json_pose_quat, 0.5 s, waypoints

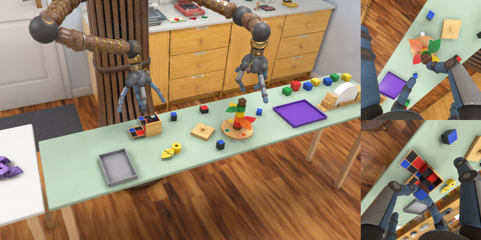R 528 -80 140, 38 0 -93, 93 -1 38, 25, tips 0 -23 178, 116 0 177, 0 22 177, -116 0 176. L 749 399 266, 1 0 -100, -11 -99 0, 47, tips 0 33 179, 146 0 157, 0 -33 178, -146 0 157. Base. Camera 1811 -499 1080, -71 35 -61, 42 91 4
{"right": {"position": [0.528, -0.080, 0.140], "rotation": [0.134, 0.696, 0.692, 0.138], "gripper": 0.025, "thumb": [0.000, -0.023, 0.178], "index": [0.116, 0.000, 0.177], "middle": [0.000, 0.022, 0.177], "ring": [-0.116, 0.000, 0.176]}, "left": {"position": [0.749, 0.399, 0.266], "rotation": [0.002, 0.998, -0.057, 0.004], "gripper": 0.047, "thumb": [0.000, 0.033, 0.179], "index": [0.146, 0.000, 0.157], "middle": [0.000, -0.033, 0.178], "ring": [-0.146, 0.000, 0.157]}, "base": [0.000, 0.000, 0.000]}

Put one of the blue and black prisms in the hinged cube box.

{"right": {"position": [0.533, -0.079, 0.093], "rotation": [0.139, 0.698, 0.690, 0.132], "gripper": 0.011, "thumb": [0.000, -0.018, 0.175], "middle": [0.000, 0.012, 0.173], "ring": [-0.116, 0.000, 0.177]}, "left": {"ring": [-0.147, 0.000, 0.158]}}
